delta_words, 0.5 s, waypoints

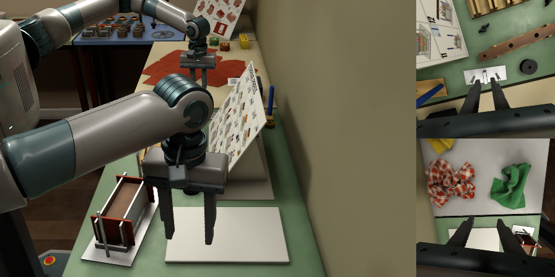R -39 511 481, 0 100 0, -98 0 19, 60. L -43 666 1338, 0 100 -1, -99 0 12, 26. Base. Camera 758, -1 54 84, 100 1 0

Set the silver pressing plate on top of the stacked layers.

R right 0 tipaway 0 L right 1 down 59 away 2 tipaway 0 B500500500
